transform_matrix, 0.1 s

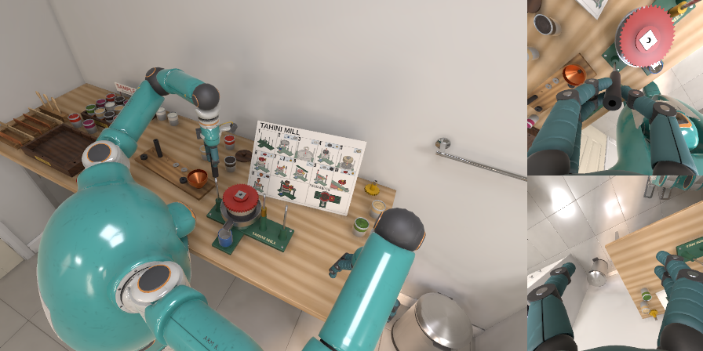R 399 -452 308, 1 0 -100, -14 99 0, 115, tips 0 -67 146, 12 65 147, -12 66 147. L 335 124 276, 0 1 -100, -27 -96 -1, 10, tips 0 14 145, 12 -12 147, -12 -14 146. Base. Camera 64 -546 926, 41 57 -71, 83 -55 3
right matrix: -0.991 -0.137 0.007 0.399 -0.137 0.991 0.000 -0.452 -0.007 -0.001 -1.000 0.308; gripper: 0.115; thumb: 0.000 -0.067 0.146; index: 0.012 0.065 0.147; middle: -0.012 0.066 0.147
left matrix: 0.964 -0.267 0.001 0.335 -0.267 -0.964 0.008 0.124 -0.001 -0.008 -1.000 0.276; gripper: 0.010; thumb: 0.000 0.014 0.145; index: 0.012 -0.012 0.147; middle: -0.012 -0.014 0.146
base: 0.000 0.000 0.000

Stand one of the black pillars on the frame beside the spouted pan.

left matrix: 0.964 -0.266 0.022 0.334 -0.267 -0.963 0.026 0.124 0.014 -0.030 -0.999 0.271; gripper: 0.000; thumb: 0.000 0.004 0.141; index: 0.012 -0.003 0.143; middle: -0.012 -0.006 0.143
